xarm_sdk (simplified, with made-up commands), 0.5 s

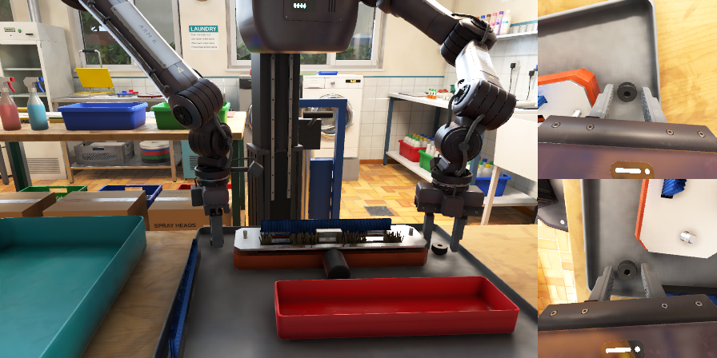R 291 -299 28, 0 0 -100, 99 -13 0, 40. L 488 114 27, 0 0 -100, 57 82 0, 40. Base. Camera 945 -440 366, -88 35 -31, 37 93 0
right.set_servo_cartesian([291.0, -299.4, 27.8, -179.9, -0.3, 82.3])
right.set_gripper_position(311)
left.set_servo_cartesian([488.5, 113.5, 27.4, 179.8, -0.1, 145.0])
left.set_gripper_position(312)
base.move(0.0, 0.0, 0.0)

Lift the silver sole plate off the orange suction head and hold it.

right.set_servo_cartesian([313.2, -315.5, 88.3, -187.3, 0.8, 72.0])
right.set_gripper_position(233)
left.set_servo_cartesian([483.0, 95.7, 88.2, 176.3, 4.3, 117.2])
left.set_gripper_position(498)
